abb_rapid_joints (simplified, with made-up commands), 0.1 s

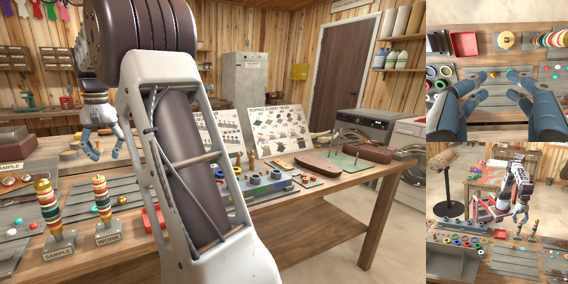R joints 19 25 74 1 81 -76, 869 -194 236, 1 1 -100, 56 83 1, 32, tips 19 -24 147, 18 24 147, -18 24 147, -18 -24 147. Torso joints 313. Base. Camera 291 111 468, 51 -80 -33, -84 -54 0
MoveAbsJ [19.3,24.6,73.8,0.5,81.5,-75.7], v10, fine, tool0;
g_MoveTo 32.0;
Set_thumb [18.5,-23.8,146.7];
Set_index [18.4,24.1,146.6];
Set_middle [-18.4,24.2,146.7];
Set_ring [-18.4,-24.0,146.8];
Set_torso [313.1];
Set_base [0.0,0.0,0.0];

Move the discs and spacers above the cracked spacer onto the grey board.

MoveAbsJ [16.8,18.4,81.4,0.6,80.2,-73.2], v400, fine, tool0;
g_MoveTo 32.2;
Set_thumb [18.7,-24.2,146.7];
Set_index [18.4,24.6,146.5];
Set_middle [-18.4,24.1,146.7];
Set_ring [-18.4,-23.9,146.8];
Set_base [0.0,0.2,0.0];
